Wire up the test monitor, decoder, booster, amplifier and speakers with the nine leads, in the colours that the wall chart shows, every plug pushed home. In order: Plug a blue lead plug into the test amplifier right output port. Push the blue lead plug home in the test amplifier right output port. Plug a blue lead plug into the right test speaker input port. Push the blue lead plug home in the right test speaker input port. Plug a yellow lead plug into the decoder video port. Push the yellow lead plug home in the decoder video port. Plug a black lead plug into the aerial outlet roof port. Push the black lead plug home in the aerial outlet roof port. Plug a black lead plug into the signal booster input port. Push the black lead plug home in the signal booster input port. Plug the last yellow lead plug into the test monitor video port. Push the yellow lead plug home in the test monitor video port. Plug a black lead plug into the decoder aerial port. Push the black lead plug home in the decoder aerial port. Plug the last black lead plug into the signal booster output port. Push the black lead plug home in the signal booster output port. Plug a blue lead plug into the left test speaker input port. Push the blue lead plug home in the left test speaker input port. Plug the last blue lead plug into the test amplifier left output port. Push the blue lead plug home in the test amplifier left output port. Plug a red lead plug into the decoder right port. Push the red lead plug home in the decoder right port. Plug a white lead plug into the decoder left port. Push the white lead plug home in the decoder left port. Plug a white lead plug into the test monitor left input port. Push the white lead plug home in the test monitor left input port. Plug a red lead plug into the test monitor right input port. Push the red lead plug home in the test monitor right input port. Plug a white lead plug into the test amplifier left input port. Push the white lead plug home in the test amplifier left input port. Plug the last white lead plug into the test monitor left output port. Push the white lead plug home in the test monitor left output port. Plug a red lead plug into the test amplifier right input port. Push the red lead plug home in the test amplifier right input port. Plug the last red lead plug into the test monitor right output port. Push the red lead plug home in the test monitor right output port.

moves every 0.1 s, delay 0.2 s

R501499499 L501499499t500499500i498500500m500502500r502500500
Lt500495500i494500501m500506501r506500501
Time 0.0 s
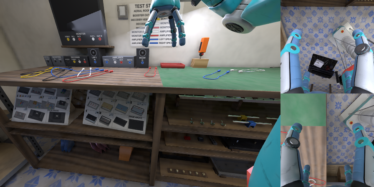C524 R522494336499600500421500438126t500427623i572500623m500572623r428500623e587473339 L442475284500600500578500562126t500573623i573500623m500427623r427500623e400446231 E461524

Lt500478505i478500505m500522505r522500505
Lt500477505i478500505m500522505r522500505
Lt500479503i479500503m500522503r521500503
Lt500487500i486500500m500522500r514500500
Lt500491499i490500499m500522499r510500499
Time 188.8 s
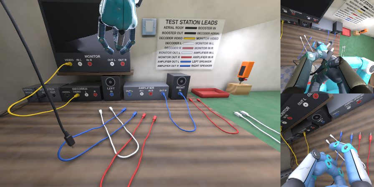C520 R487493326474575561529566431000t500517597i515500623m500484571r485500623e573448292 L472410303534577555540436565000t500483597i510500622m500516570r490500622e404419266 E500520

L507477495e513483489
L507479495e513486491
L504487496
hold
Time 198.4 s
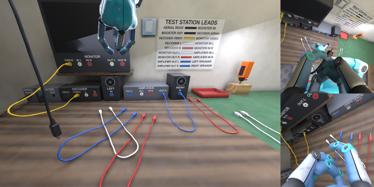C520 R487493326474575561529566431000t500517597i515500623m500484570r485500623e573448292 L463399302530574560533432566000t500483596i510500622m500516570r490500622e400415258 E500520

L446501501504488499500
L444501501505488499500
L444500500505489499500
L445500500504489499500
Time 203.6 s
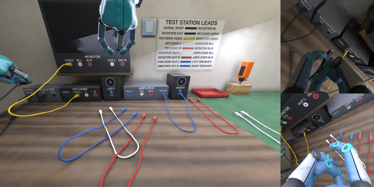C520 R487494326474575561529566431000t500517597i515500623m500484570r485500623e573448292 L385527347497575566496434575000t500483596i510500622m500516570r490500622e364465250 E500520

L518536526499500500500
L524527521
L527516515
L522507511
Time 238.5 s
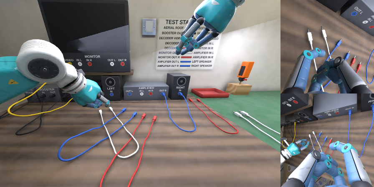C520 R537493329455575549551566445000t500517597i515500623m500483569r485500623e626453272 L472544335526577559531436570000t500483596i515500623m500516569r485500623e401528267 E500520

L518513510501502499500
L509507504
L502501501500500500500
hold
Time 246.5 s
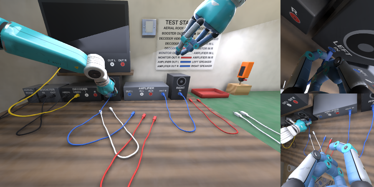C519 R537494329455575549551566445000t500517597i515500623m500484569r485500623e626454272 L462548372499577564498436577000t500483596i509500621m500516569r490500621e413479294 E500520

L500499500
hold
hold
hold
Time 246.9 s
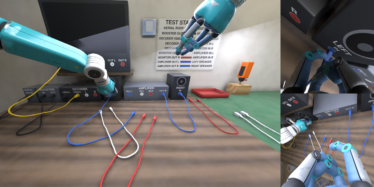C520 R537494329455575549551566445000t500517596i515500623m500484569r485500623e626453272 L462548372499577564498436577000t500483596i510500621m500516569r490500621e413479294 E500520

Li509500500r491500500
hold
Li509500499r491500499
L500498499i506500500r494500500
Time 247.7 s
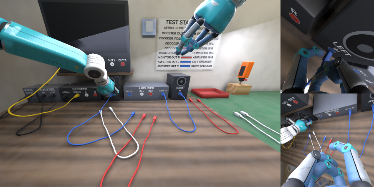C520 R537494329455575549551566445000t500517597i515500623m500483569r485500623e626453272 L462548372499577564498436577000t500483596i518500622m500516569r482500622e413479294 E500520

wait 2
Lr501500500
L500499496
L501500490500499500500
L501501488500498500500
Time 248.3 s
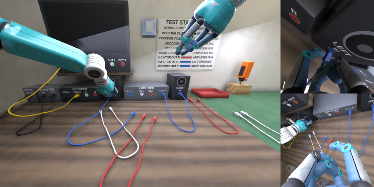C520 R537494329455575549551566445000t500517597i515500623m500484569r485500623e626453272 L462548372499577564498436577000t500483596i515500623m500517569r485500623e413479293 E500520

L501502490
L500502493500499500500
hold
hold
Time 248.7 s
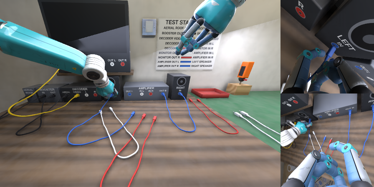C520 R537494329455575549551566445000t500517597i515500623m500483569r485500623e626453272 L463549368498577564497436576000t500483596i515500623m500516569r485500623e412480293 E500520

hold
Li491500500r508500500
Li483500491r518500490
Li482500490r518500490
Li484500489r516500489
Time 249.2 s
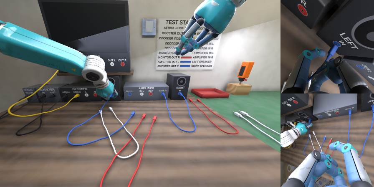C520 R537494329455575549551566445000t500517596i515500623m500484569r485500623e626453272 L462549368497577564496436577000t500483596i511500623m500517569r488500623e411480293 E500520

Li483500488r517500488
hold
hold
hold
hold
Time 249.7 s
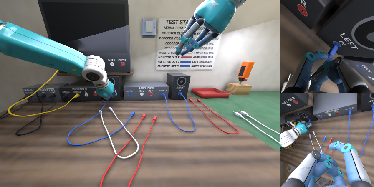C520 R537494329455575549551566445000t500517596i515500623m500484569r485500623e626453272 L462549368497577564496436577000t500483596i507500620m500516569r493500620e412480293 E500520

L500498501
L500499504
L499498506
L498498508
L498497510
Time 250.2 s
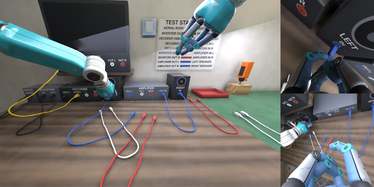C519 R537494329455575549551566445000t500517596i515500623m500484569r485500623e626454272 L462550369497577564497436577000t500483596i507500620m500516569r493500620e412480294 E500520

L498496512
L498496514
L497496514
L497495514
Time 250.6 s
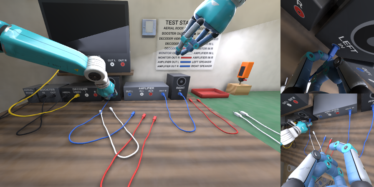C519 R537493329455575549551566445000t500517597i515500623m500483569r485500623e626454272 L462550370497578563496437577000t500483596i506500619m500516569r493500619e413481294 E500520

L498495513
L499496507
L500497501
L500497500
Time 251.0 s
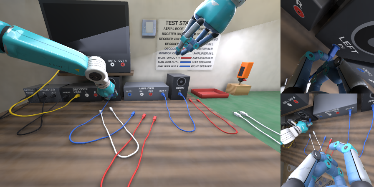C519 R537493329455575549551566445000t500517596i515500623m500484569r485500623e626454272 L462550371497577563497437577000t500483596i507500619m500516569r493500619e413481294 E500520

hold
hold
hold
Li499500498r501500498
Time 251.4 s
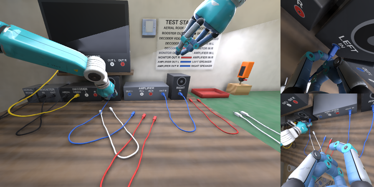C520 R537494329455575549551566445000t500517597i515500623m500484569r485500623e626454272 L462550370497577564496436577000t500483596i507500619m500516569r493500619e413481293 E500520

Li509500500r491500500
hold
Li509500499r491500499
L500499499i506500502r493500502
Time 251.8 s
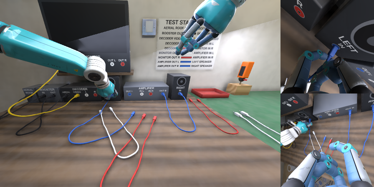C520 R537494329455575549551566445000t500517596i515500623m500484569r485500623e626453272 L462550370497577564496436577000t500483596i512500619m500516569r488500619e413481293 E500520

Li502500504r498500504
Li498500503r502500503
Li498500502r503500502
Li498500501
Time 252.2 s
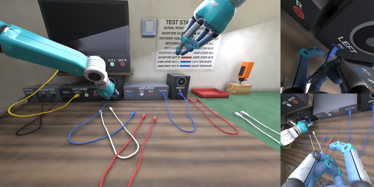C520 R537494329455575549551566445000t500517596i515500623m500484569r485500623e626453272 L462550370497577564496436577000t500483596i517500622m500517569r483500622e413481293 E500520

hold
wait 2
L501486486500501500500e490487497
L505475472500503500500e483478495
L514476464501506500500e485480495
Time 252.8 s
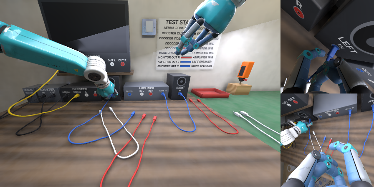C520 R537494329455575549551566445000t500517596i515500623m500484569r485500623e626454272 L462550370497577564496436577000t500483596i515500623m500516569r485500623e411479293 E500520

L524486461500509500500
L531493463500510500500
L534499464500510500500
L536502464500510500500
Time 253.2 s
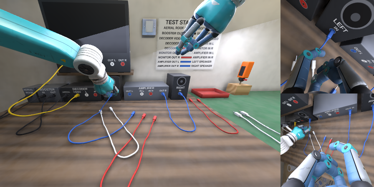C520 R537493329455575549551566445000t500517596i515500623m500484569r485500623e626453272 L470541354504576564504435576000t500483596i515500623m500517569r485500623e408473292 E500520

L535505465500510500500e515504505
L532510468500509500500
L527515473500508500500
L520516479499506500500
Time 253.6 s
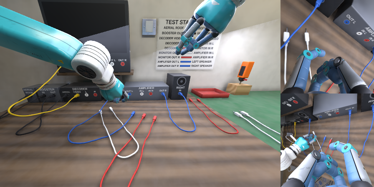C520 R537493329455575549551566445000t500517597i515500623m500483569r485500623e626453272 L485544340513576563516435575000t500483596i515500623m500516569r485500623e414475294 E500520

L514513486
L507507492500501500500
hold
hold
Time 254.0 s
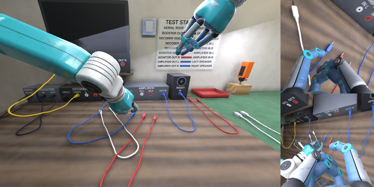C520 R537494329455575549551566445000t500517596i515500623m500484569r485500623e626453272 L493550332518577562521436574000t500483596i515500623m500516569r485500623e418481295 E500520

hold
L503503510
L506508520
L506511519
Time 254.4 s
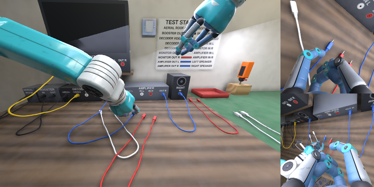C520 R537494329455575549551566445000t500517597i515500623m500484569r485500623e626453272 L493551333518577562521436574000t500483596i515500623m500516569r485500623e419481295 E500520

L503510511e507505501
L501508504
L501506501
L500504499
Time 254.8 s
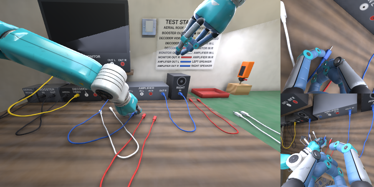C520 R537493329455575549551566445000t500517596i515500623m500484569r485500623e626453272 L495556339518577562521436574000t500483596i515500623m500516569r485500623e422484295 E500520

hold
hold
hold
Li485500494r515500494
Li484500493r516500493
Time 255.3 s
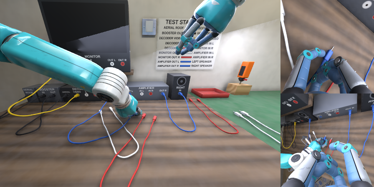C520 R537493329455575549551566445000t500517596i515500623m500484569r485500623e626453272 L495557339518577562521436574000t500483596i515500623m500517569r485500623e422485295 E500520

Li484500492r516500492
Li483500489r517500489
hold
Li483500489
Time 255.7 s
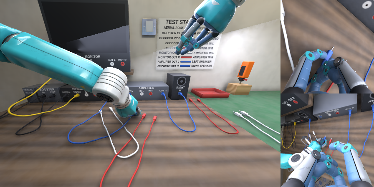C520 R537493329455575549551566445000t500517597i515500623m500483569r485500623e626453272 L495557339518577562521436574000t500483596i510500622m500516569r490500622e422485295 E500520

hold
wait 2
L499487500500498500500
L498477504500496500500
L495476518500491500500
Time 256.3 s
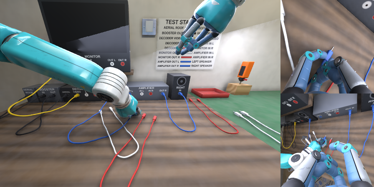C520 R537493329455575549551566445000t500517596i515500623m500484569r485500623e626453272 L495555339517577562520436574000t500483596i510500621m500517569r490500621e422484295 E500520

L493483532500487500500e510491502
L492490540500484500500e518497503
L492495542500484500500e520503502
L493498537500486500500e522507502
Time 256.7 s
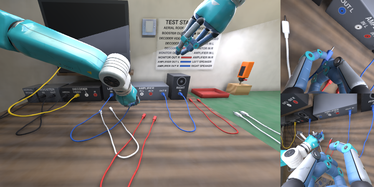C520 R537493329455575549551566445000t500517597i515500623m500483569r485500623e626453272 L492548352506577564507436576000t500483596i510500621m500516569r490500621e426480296 E500520

L493498530500489500500e519505501
L495497522500494500500
L496497516
L498498508
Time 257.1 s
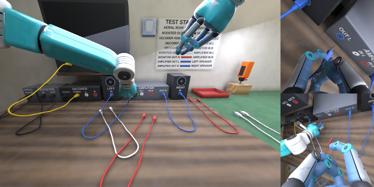C520 R537493329455575549551566445000t500517596i515500623m500484569r485500623e626453272 L489548365496577563494436577000t500483596i510500621m500516569r490500621e433482296 E500520

L499499502501500500500
L500498500
hold
hold
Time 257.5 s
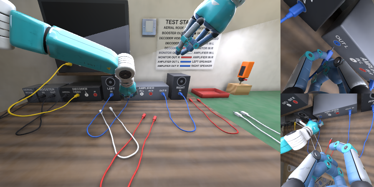C520 R537493329455575549551566445000t500517597i515500623m500483569r485500623e626453272 L488548368496577564494436576000t500483596i510500621m500516569r490500621e434483296 E500520

L500498501501501500500
L500499502502501500500
L500499503502501500500
L500499503502501500500
L500498504
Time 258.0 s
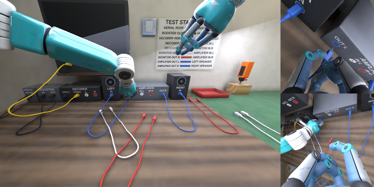C520 R537493329455575549551566445000t500517596i515500623m500484569r485500623e626453272 L489548369496575566495434575000t500483596i510500621m500516569r490500621e434483296 E500520

L500498504
L500498504
L500499504
L500499504
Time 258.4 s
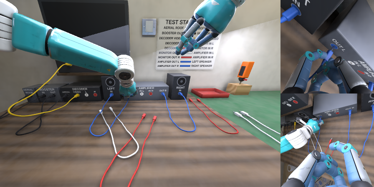C520 R537493329455575549551566445000t500517597i515500623m500484569r485500623e626453272 L488548371497575566495434575000t500483596i510500621m500516569r490500621e435483296 E500520

L499498506
L498498507
L498498508
hold
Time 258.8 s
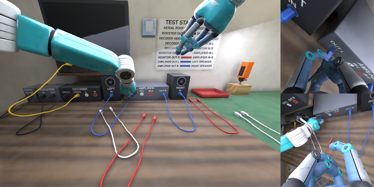C519 R537493329455575549551566445000t500517596i515500623m500484569r485500623e626453272 L489548373497575566495434575000t500483596i510500621m500516569r490500621e436484296 E500520

hold
L499499502
L499499500
L499499500
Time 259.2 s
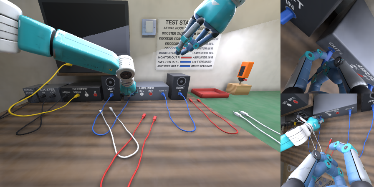C519 R537493329455575549551566445000t500517596i515500623m500484569r485500623e626453272 L489548373497575566496434575000t500483596i510500621m500517568r490500621e436484296 E500520

L499499500
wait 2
Li509500499r491500499
hold
Li509500499r491500499
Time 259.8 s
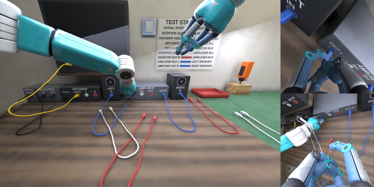C520 R537493329455575549551566445000t500517596i515500623m500484569r485500623e626453272 L489548373497575566495434575000t500483596i510500621m500516569r490500621e436484296 E500520

Li506500501r494500501
Li500500503r500500503
Li497500503r504500503
Lr504500502
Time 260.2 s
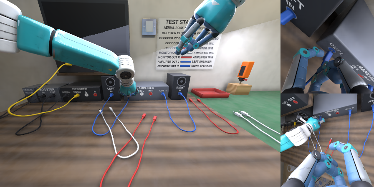C520 R537493329455575549551566445000t500517596i515500623m500484569r485500623e626453272 L488548373497575566495434575000t500483596i519500620m500517569r481500620e436484296 E500520

hold
Li498500500
Lr501500500
hold
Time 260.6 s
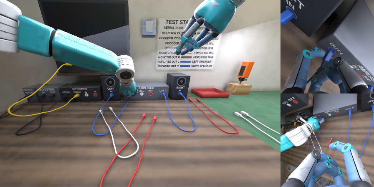C520 R537493329455575549551566445000t500517596i515500623m500484569r485500623e626453272 L488548373497575566495434575000t500483596i515500623m500516569r485500623e436484296 E500520

hold
L500499494499500501500
L500499489498501501500
L500500488498501500500
L500501491
L501501495
